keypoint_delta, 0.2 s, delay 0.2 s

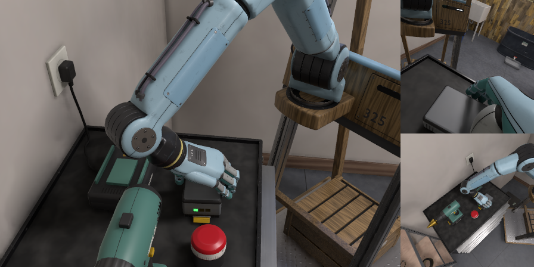R 6 562 581, 0 94 33, 100 0 1, 84, tips 15 -2 124, 21 97 126, 4 98 125, -12 97 122, -28 95 107. Camera 610, 0 61 80, 100 0 0

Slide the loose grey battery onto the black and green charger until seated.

R500507500510501499489501499t500501500i500493500m500491500r500491500l500499501
